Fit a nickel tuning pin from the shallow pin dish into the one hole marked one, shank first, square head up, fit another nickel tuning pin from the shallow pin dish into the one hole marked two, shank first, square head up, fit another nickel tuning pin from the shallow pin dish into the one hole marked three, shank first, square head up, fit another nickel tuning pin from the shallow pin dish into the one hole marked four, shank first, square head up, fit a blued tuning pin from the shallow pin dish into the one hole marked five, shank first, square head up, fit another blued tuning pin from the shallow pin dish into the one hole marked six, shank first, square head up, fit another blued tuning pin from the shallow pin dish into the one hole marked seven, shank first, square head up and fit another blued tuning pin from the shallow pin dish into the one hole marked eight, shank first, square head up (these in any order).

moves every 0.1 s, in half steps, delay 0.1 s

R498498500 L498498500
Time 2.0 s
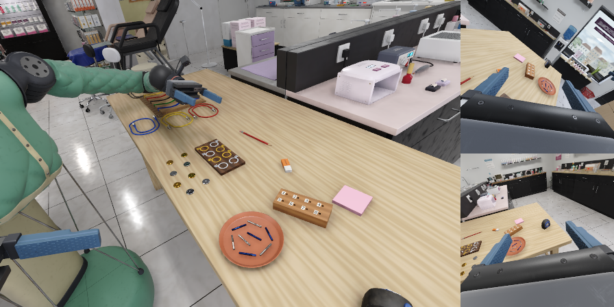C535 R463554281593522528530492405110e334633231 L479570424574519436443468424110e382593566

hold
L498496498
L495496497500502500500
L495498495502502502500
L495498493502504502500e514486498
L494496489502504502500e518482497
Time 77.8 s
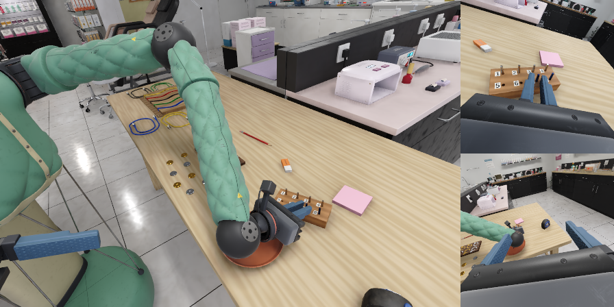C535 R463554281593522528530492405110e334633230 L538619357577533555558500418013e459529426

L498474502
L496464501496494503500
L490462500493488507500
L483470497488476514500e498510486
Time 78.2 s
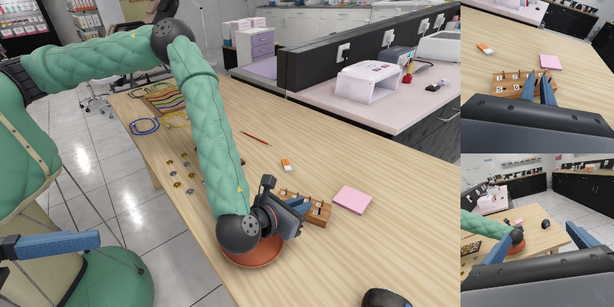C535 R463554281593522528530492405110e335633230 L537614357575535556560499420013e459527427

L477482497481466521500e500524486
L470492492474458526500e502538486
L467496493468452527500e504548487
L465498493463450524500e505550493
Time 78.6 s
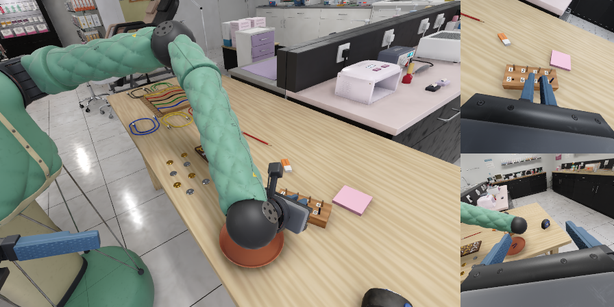C535 R463554281593522528530492405110e335633230 L532611355552554566578499438013e459528427

L463498494461448522500e506552499
L465496493460448518500e503532504
L464498491460450514500e503514504
L464496491457448509500e506518523
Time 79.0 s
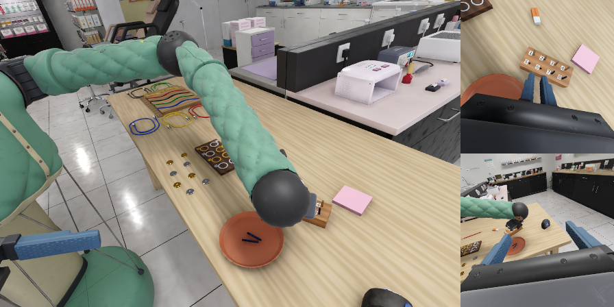C535 R463554281593522528530492405110e335633230 L525611353518578560596499472013e461534430

L464498491456448505500e508532541
L467498493456450503500e509540555
L464500491455450499500e508538564
L466498491454448493500e506532574
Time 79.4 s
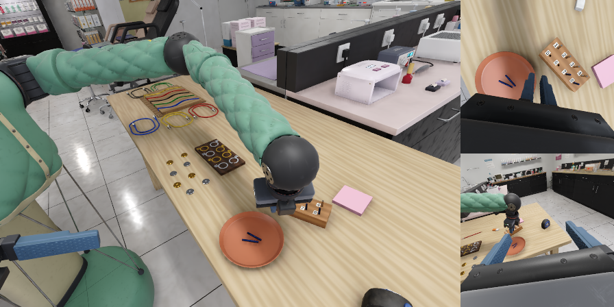C535 R463554281593522528530492405110e334633230 L518611350498594535600499509013e462537441

L464498489458448490500e502542577
L464498491459448486500e500552579
L466498489459450482500
L466502489460450478500
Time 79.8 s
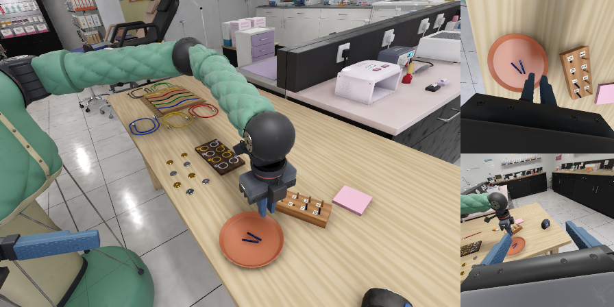C535 R463554281593522528530492405110e334633230 L511611348499600504589499545013e463544460

L466506491464450475500
L466518491468454475500
L472528492474462476500
L479538495481472483500
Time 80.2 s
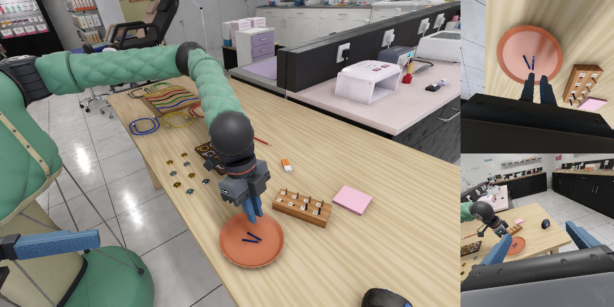C535 R463554281593522528530492405110e334633230 L505614346519597483568499573013e461550476

L488540498488482490500e498528502
L494532499495492495500e499522496
L496522501e500520490
L496510503e501512492
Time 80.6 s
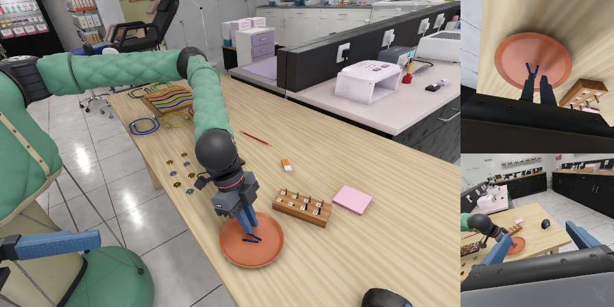C535 R463554281593522528530492405110e334633230 L503622345528594479559500580013e460554479

Le501504494
hold
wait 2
L498498502
L500502502
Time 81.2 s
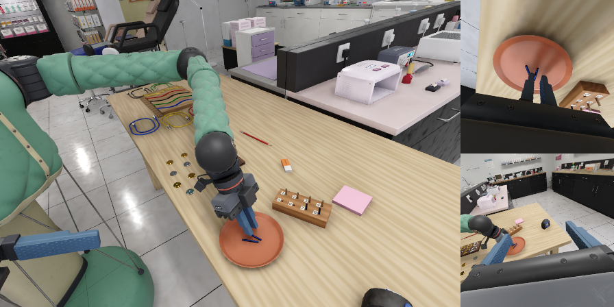C535 R463554281593522528530492405110e334633230 L503623345528594479560500580013e460555479

L500506500
L500508500
L500508500
L500508502
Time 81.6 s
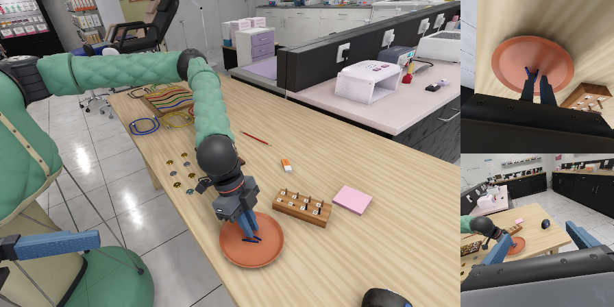C535 R463554281593522528530492405110e334633230 L503625345528594479560500580013e460556479

L498506502
L498504502
hold
hold
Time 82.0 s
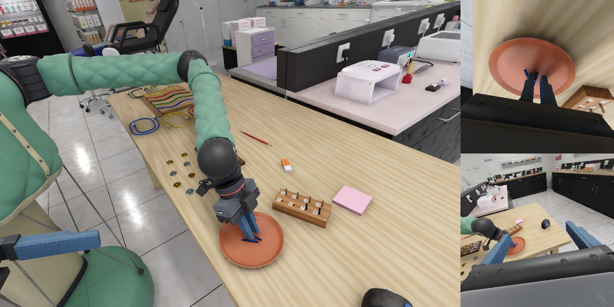C535 R463554281593522528530492405110e334633230 L503626345528594479560500580013e460557479

L498498502500500500487
hold
hold
hold
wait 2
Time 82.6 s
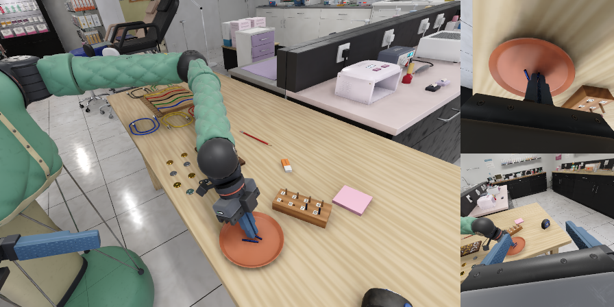C535 R463554281593522528530492405110e334633230 L503626345528594479560500580004e460557479

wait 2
L498486502
L498472502500502500500
L501454504503506504500
L505442505505510507500
L509438507512520514500
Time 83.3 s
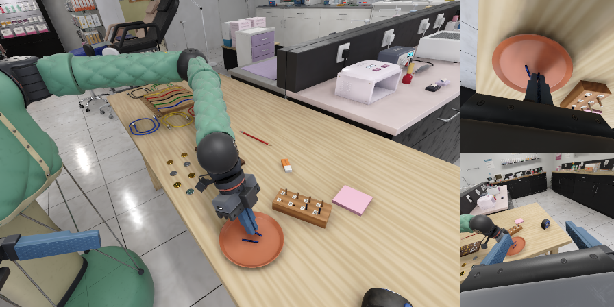C535 R463554281593522528530492405110e334633230 L503622345527594480561500579004e460555479

L516442512520530521500
L521456515526538524500
L523472517532542525500e511474429
Re505500503 L525486516536544525500e510474411
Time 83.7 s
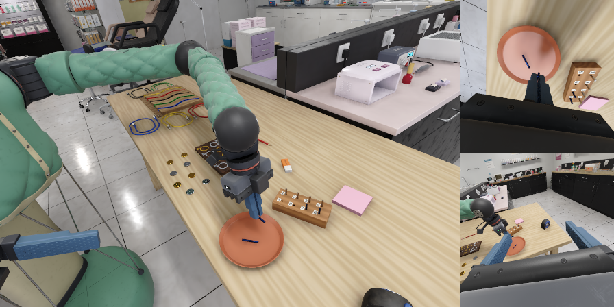C535 R463554281593522528530492405110e334633230 L507611347510599488576500565004e461548474

L525492516538544520500
R496496503 L523498519539546518500
L523494519541546514500
L525496518542546510500
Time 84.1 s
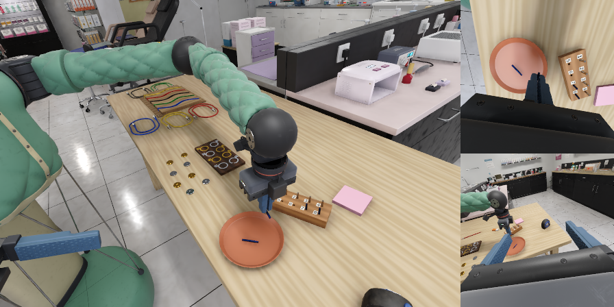C535 R463554281593522528530492405110e334633230 L512609350494599514593500537004e463542458

L525496518543546505500
L525496518545544501500e490464400
L525496518544546499500e486448399
L525494518544546495500e484460413
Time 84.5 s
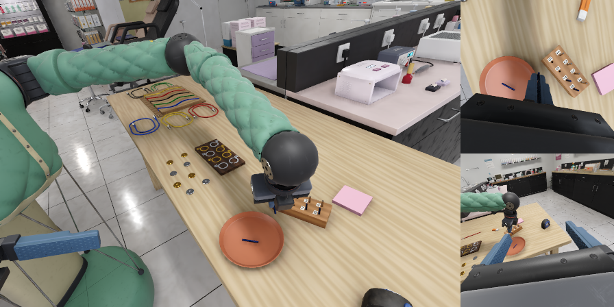C535 R463554281593523528530492405110e334633230 L518609353497589545600500505004e462536440

L527496518543546493500
L527496518543546487500
L527498518540546486500
L525498516540546482500
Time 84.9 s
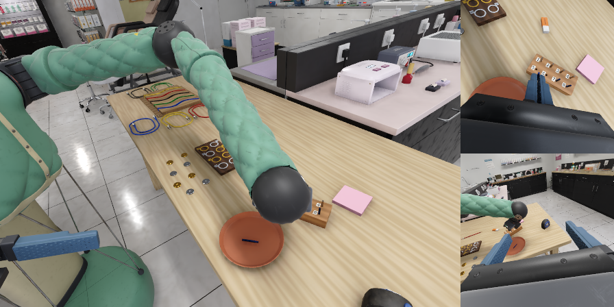C535 R463554281593522528530492405110e335633230 L524609357520571568596500472004e460528428

L525496516537546480500e488478459
L523496515533542479500e492490475
L518500513527536480500e498506486
L512512510518526485500
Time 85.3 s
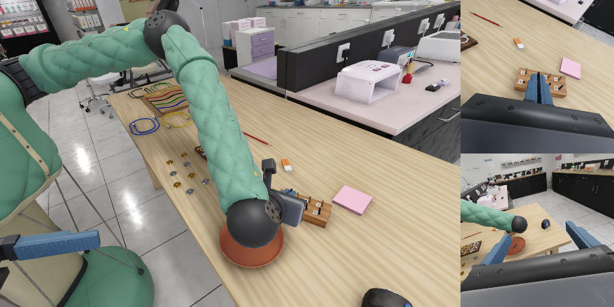C535 R463554281593522528530492405110e335633230 L529609360550547573582500443004e458522423

L507516507511516490500
L503518504505508495500
L500514502
hold
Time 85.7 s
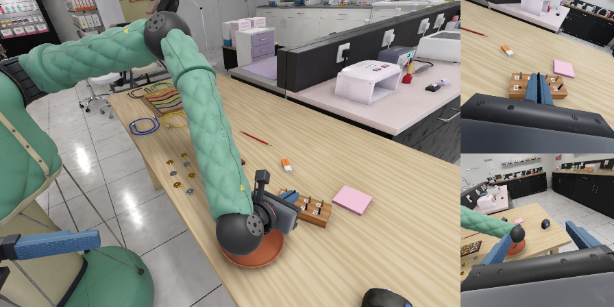C535 R463554281593522528530492405110e334633231 L531612361563535569574500432004e458523423

hold
L496496503
hold
hold
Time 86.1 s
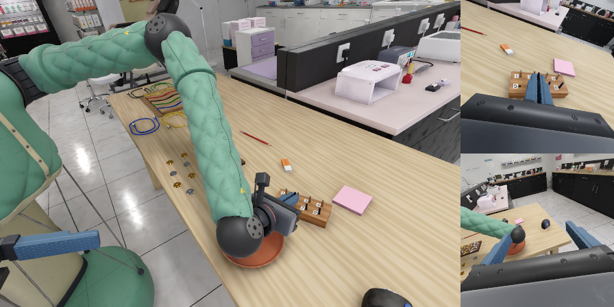C535 R463554281593522528530492405110e334633231 L531613361564535569573500432004e458523423

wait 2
L498498502
L498502502
L498504502
L498504502
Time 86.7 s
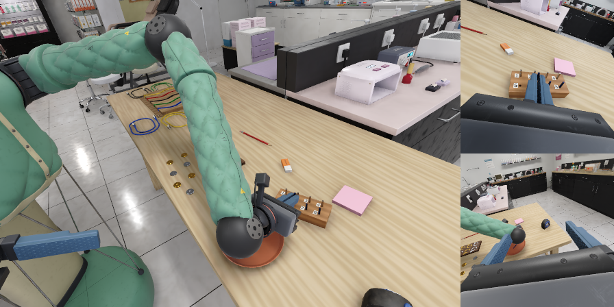C535 R463554281593522528530492405110e334633231 L531614361564535569574500432004e458524422

L498502502
L496502503
L496502503
L498504502
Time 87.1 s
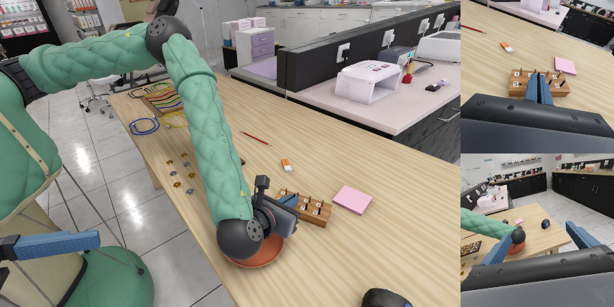C535 R463554281593522528530492405110e334633231 L531615361564535569573500432004e458525422

L498508502
L498508502
L498508502
hold
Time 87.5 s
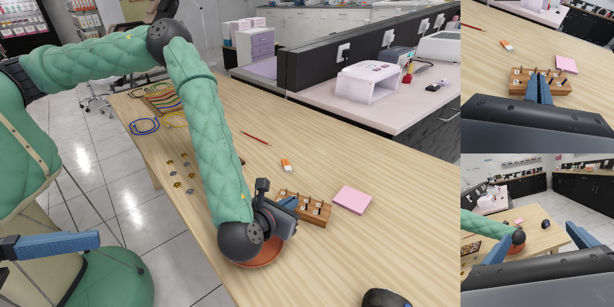C535 R463554281593522528530492405110e334633231 L531617361564535569574500432004e458526422

L496502503
L496502503
L498502502
hold
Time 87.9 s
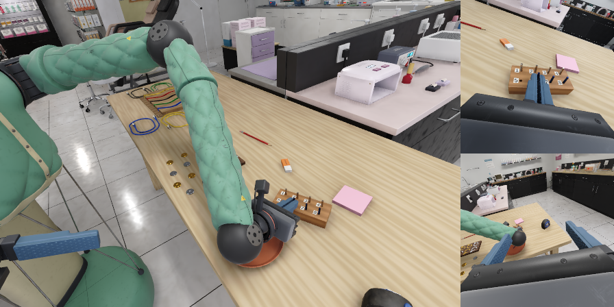C535 R463554281593522528530492405110e334633231 L531619361564535569573500432004e458527422

L498498502
hold
hold
L498496502500500500510
L498496502500500500509
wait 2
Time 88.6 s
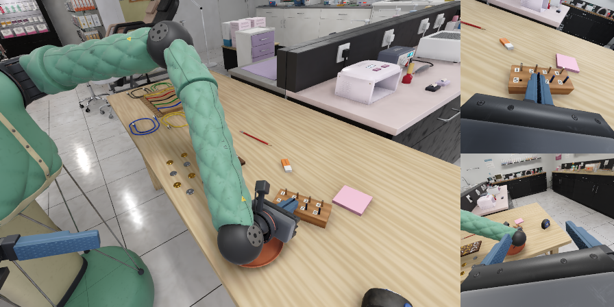C535 R463554281593522528530492405110e334633231 L531619361564535569573500432013e458527422

hold
hold
hold
hold
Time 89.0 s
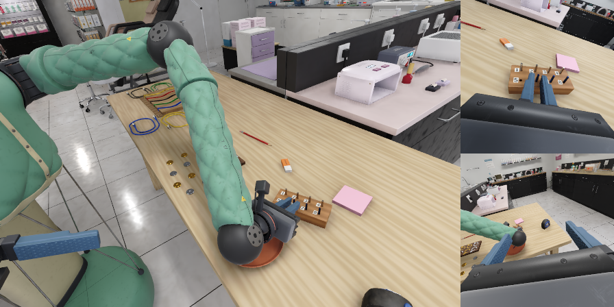C535 R463554281593522528530492405110e334633231 L531619361564535569573500432013e458527422

hold
L498486502
L498474502
L494464499496502503500
L489464496491508507503e500480510
L485470492482516517500e501470534
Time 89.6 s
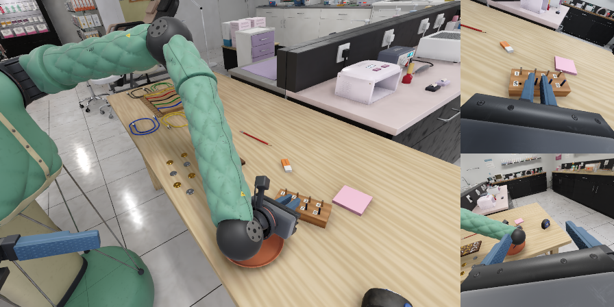C535 R463554281593522528530492405110e334633231 L531615361564536568573500432013e458525423

L478482487478524526500
L471492482473530535500
L466496479470534539500
L464498479470536543500
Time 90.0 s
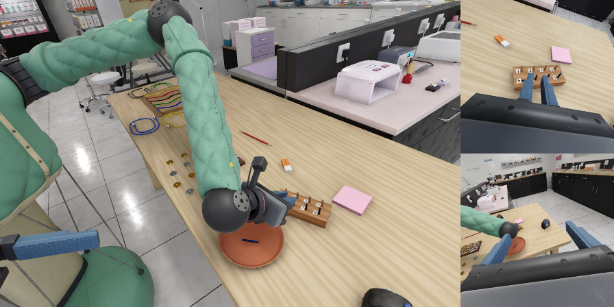C535 R463554281593522528530492405110e335633230 L527611357565556551561501421016e459517435

L464500477475536546500
L464500477477536548500
L464498477479536550500
L464498477483536549500e506538541
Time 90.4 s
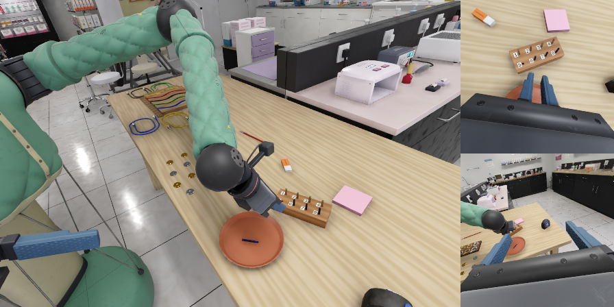C535 R463554281593522528530492405110e334633230 L519611352552582523539501408016e460517454

L464498477486538551500e508542523
L464500477490538552500
L464500477494536554500
L464504477498536553500
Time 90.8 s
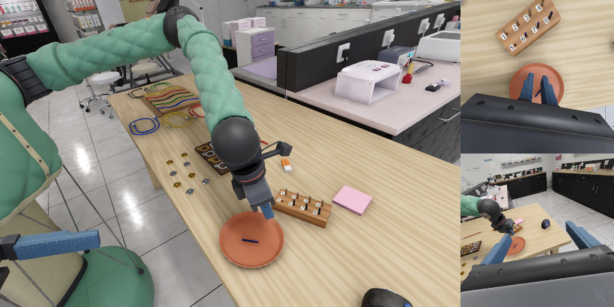C535 R463554281593522528530492405110e334633230 L512611347522597504512501401016e461524462

L464508477500536551500
L467520481503532546500
L469530485504528540500e506562434
L478536489505520530500e503550439
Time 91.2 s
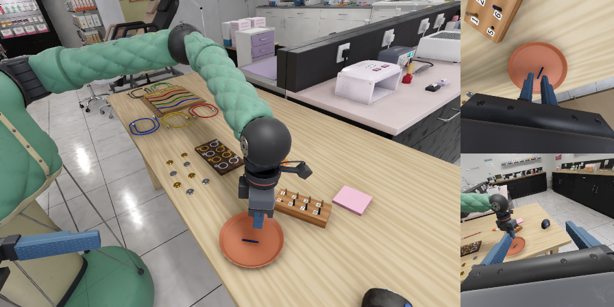C535 R463554281593523528530492405110e334633230 L505613342487599502487501401016e462535456

L487536494503512518500
L492532499
L496522503500502502500
R499496504 L498510502
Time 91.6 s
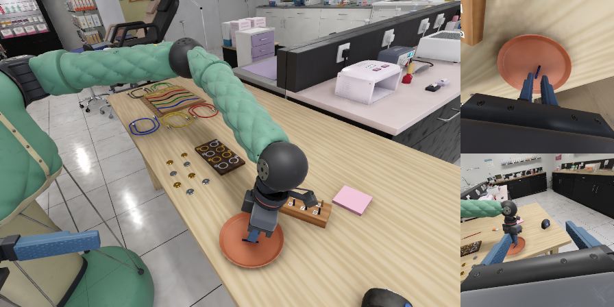C535 R463554281593522528530492405110e334633230 L502621340472596507476500403016e463543449

L498502502
hold
hold
L498496502
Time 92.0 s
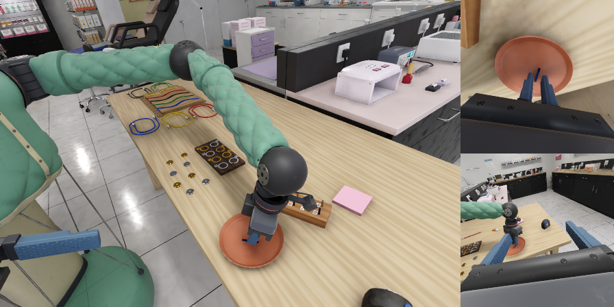C535 R463554281593522528530492405110e334633230 L502623340472596507476500403016e463544449

R496496503
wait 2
R498496502
L498500502
L498506502
L500508500
L500508500
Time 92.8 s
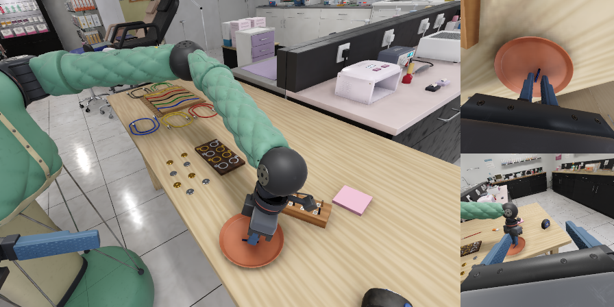C535 R463554281593522528530492405110e334633230 L502624340472596507476500403016e463545448

L498506502
L499506504
L498504502
hold
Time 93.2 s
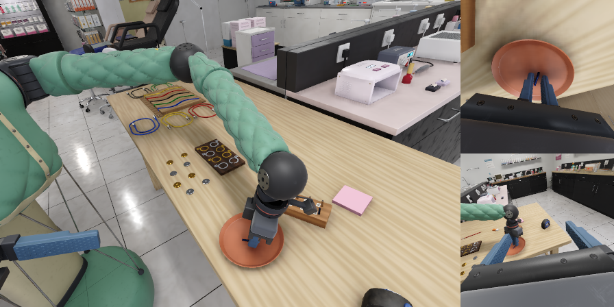C535 R463554281593522528530492405110e334633230 L503626340472596507476500403016e463546448

hold
L498498502500500500484
hold
hold
hold
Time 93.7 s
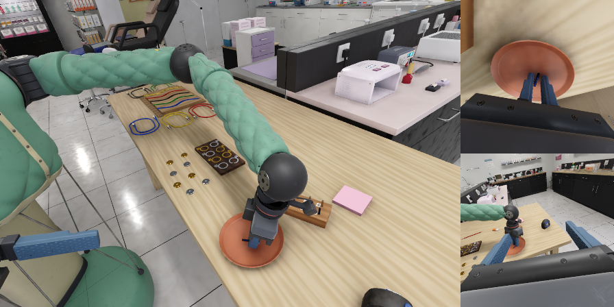C535 R463554281593522528530492405110e334633230 L503626340472596507476500403006e463546448

hold
hold
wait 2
L498486502
Re505502503 L499472504500500498500e500490488
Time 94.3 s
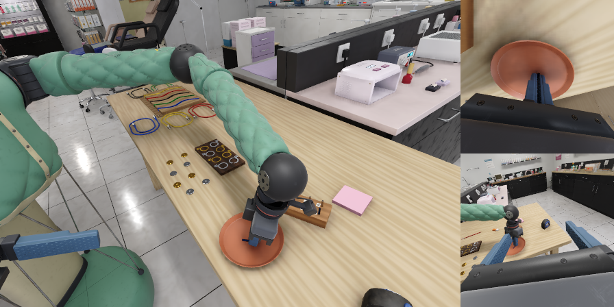C535 R463554281593522528530492405110e334633230 L503626340472596507476500403004e463546448

L501452506499498494500e499474496
L503440508496494488500e500470510
L508436515494486477500e498458529
L516442522492480465500
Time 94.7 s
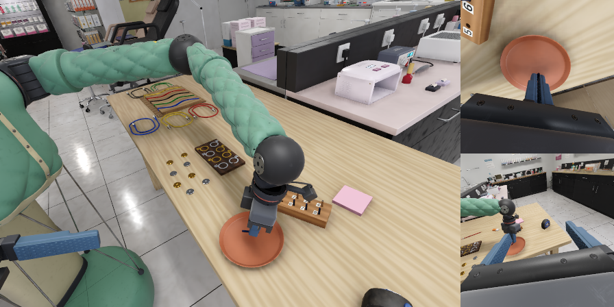C535 R463554281593522528530492405110e334633231 L503617341478597505480500402004e463540451

L520456527493476457500
L523472529494474450500
L525484530498472446500e492450526
L525492530502470445500e493454505
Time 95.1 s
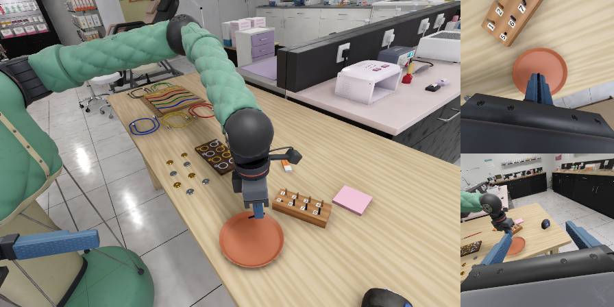C535 R463554281593522528530492405110e334633230 L508609347511599500498500400004e461528463

L525496530504470447500e494460489
L523498531506472448500
L525496530508472448500
L523496533512470446500
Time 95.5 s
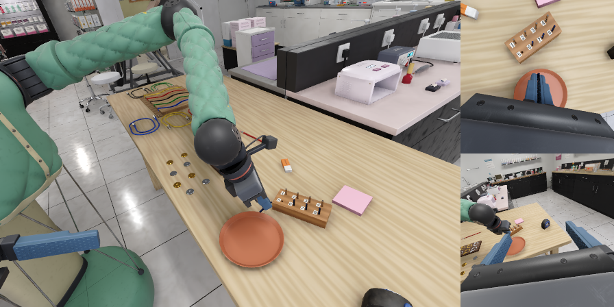C535 R463554281593522528530492405110e334633231 L514609353547588509519500402004e459517464

L523496533516470447500
L523496533518470449500
L525496530523470450500e500504411
L523496531525470450500e499512403
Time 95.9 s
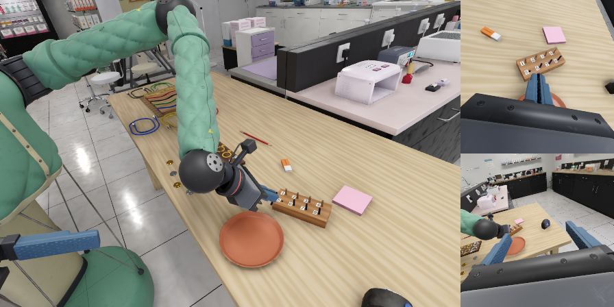C535 R463554281593522528530492405110e334633231 L519609359571564530539500408004e459513454

L521496529523472456500e500522407
L516500526521476464500
R499496504 L511508520516482475500
L506516513512490484500
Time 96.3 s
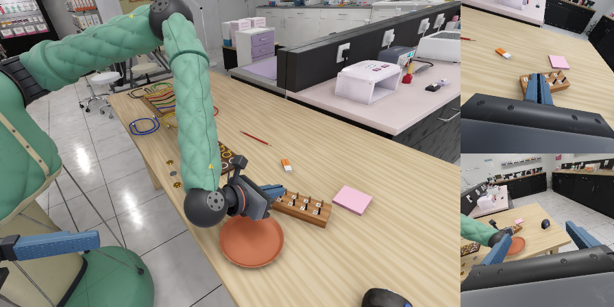C535 R463554281593522528530492405110e335633231 L524609364578535552555500417004e459515438

L501516508
L498512502502498498500
L498504502
L498500502
